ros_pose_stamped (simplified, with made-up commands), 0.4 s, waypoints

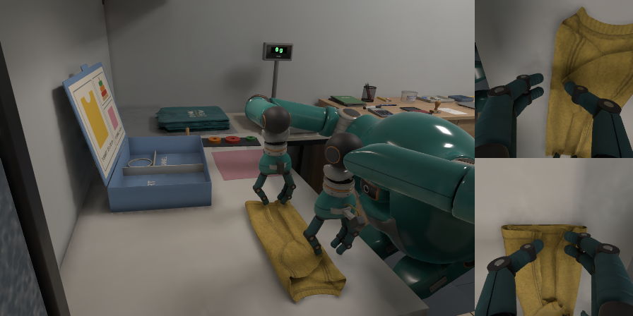R 466 -18 793, -7 -1 -100, -100 0 7, 30, tips 0 -24 145, 12 23 147, -12 23 147. L 423 205 796, -4 0 -100, 100 0 -4, 31, tips 0 25 145, 12 -23 147, -12 -23 147. Base. Camera 777 671 1243, -25 -88 -40, -97 26 4
right_pose: {position: {x: 0.4663, y: -0.0176, z: 0.7928}, orientation: {x: 0.708, y: -0.705, z: -0.024, w: 0.027}}
right_gripper: {position: 0.0301}
right_thumb: {thumb_x: 0.0000, thumb_y: -0.0241, thumb_z: 0.1455}
right_index: {index_x: 0.0115, index_y: 0.0230, index_z: 0.1467}
right_middle: {middle_x: -0.0115, middle_y: 0.0232, middle_z: 0.1466}
left_pose: {position: {x: 0.4230, y: 0.2053, z: 0.7960}, orientation: {x: -0.706, y: -0.708, z: 0.015, w: 0.013}}
left_gripper: {position: 0.0306}
left_thumb: {thumb_x: 0.0000, thumb_y: 0.0245, thumb_z: 0.1452}
left_index: {index_x: 0.0115, index_y: -0.0233, index_z: 0.1466}
left_middle: {middle_x: -0.0115, middle_y: -0.0229, middle_z: 0.1467}
base: {forward: 0.0000, left: 0.0000, turn_left: 0.000}

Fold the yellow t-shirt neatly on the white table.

right_pose: {position: {x: 0.4572, y: -0.0160, z: 0.8442}, orientation: {x: 0.658, y: -0.753, z: -0.004, w: -0.005}}
right_gripper: {position: 0.0325}
right_thumb: {thumb_x: 0.0000, thumb_y: -0.0251, thumb_z: 0.1455}
right_index: {index_x: 0.0115, index_y: 0.0249, index_z: 0.1467}
right_middle: {middle_x: -0.0115, middle_y: 0.0236, middle_z: 0.1471}
left_pose: {position: {x: 0.4400, y: 0.2006, z: 0.8456}, orientation: {x: -0.753, y: -0.657, z: 0.006, w: 0.004}}
left_gripper: {position: 0.0329}
left_thumb: {thumb_x: 0.0000, thumb_y: 0.0256, thumb_z: 0.1452}
left_index: {index_x: 0.0115, index_y: -0.0243, index_z: 0.1466}
left_middle: {middle_x: -0.0115, middle_y: -0.0249, middle_z: 0.1467}
